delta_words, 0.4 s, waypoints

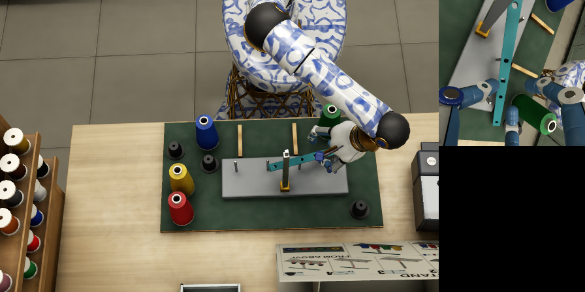R 145 1366 633, -44 86 27, 9 -25 96, 38, tips 0 -27 147, 24 14 147, -23 14 147. Base. Camera 2401, -6 90 43, 100 7 0

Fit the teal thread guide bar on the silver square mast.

R right 2 down 25 away 6 tipaway 5 ccw 20 tipright 3 close 1t500500500i500500500m500500500 B500500500
